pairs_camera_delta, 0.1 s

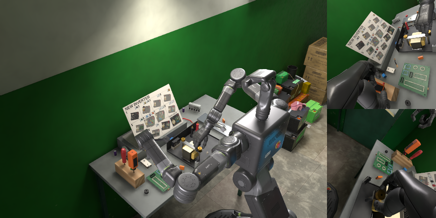R 223 239 1842, 1 82 58, -83 33 -45, 18, tips 15 24 124, 15 70 125, 6 43 73, -10 41 64, -21 38 58. L -76 234 1584, 1 82 57, 6 57 -82, 20, tips 17 -22 107, 17 -72 108, 6 -43 74, -10 -40 66, -21 -39 59. Base. Camera 1375, -1 -82 -57

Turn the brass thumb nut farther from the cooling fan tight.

R: position x=+0 y=-1 z=+1 rotation rx=+0.0 ry=-9.0 rz=-6.4 grip=-1 thumb thumb_x=+1 thumb_y=+0 thumb_z=+0 index index_x=+0 index_y=+0 index_z=+0 middle middle_x=+0 middle_y=+0 middle_z=+0 ring ring_x=+0 ring_y=+0 ring_z=+1 little little_x=+0 little_y=+0 little_z=+1 | L: position x=+0 y=+0 z=+0 grip=+1 thumb thumb_x=+0 thumb_y=+0 thumb_z=+0 index index_x=+0 index_y=+0 index_z=+0 middle middle_x=+0 middle_y=-1 middle_z=+0 ring ring_x=+0 ring_y=+0 ring_z=-1 little little_x=+0 little_y=+0 little_z=+0 | base forward=+0 left=+0 turn_left=+0.0
